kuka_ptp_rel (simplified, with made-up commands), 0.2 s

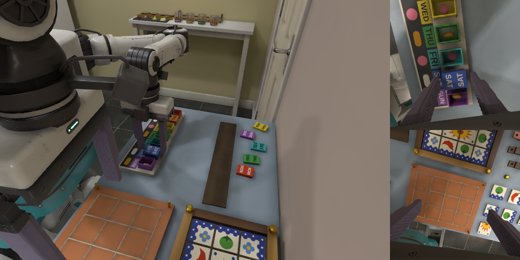R joints 122 52 -83 119 -55 108 -107, 318 -208 224, 0 0 -100, 0 -100 0, 128. L joints 88 38 -79 134 -84 97 1, 291 115 49, 0 -1 -100, 99 -10 0, 59. Torso joints 245. Base. Camera 474 -357 504, -9 78 -62, 99 14 3

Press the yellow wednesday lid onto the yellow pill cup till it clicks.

L: PTP_REL {A1 0.44, A2 2.10, A3 1.04, A4 -1.88, A5 0.89, A6 0.79, A7 -4.80}
L: GRIP(94.4)
